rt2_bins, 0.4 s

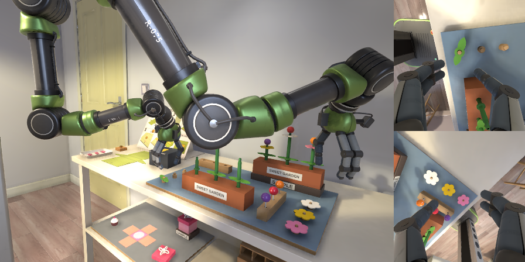R 544 -488 947, 0 0 -100, -62 -78 0, 79, tips 0 -49 146, 12 47 147, -12 47 147. L 406 14 858, 0 8 -100, 100 -6 0, 54, tips 0 36 145, 12 -35 146, -12 -35 147. Camera -75 -640 1114, 68 71 -16, 72 -69 3

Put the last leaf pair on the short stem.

0 128 128 128 128 128 128 94 128 128 128 128 128 128 128 128 128 127 131 118 126 128 125 144 128 128 128 128 128 128 128 128 128
